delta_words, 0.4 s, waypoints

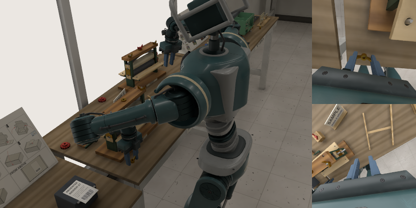R 28 680 1539, -14 99 8, 78 6 62, 28. L -155 934 1100, 0 100 -1, 62 0 79, 39. Base. Camera 986, -3 51 86, 100 5 0

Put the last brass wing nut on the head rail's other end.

R right 0 tipright 1 L left 8 up 77 away 6 ccw 22 close 10 B500500500
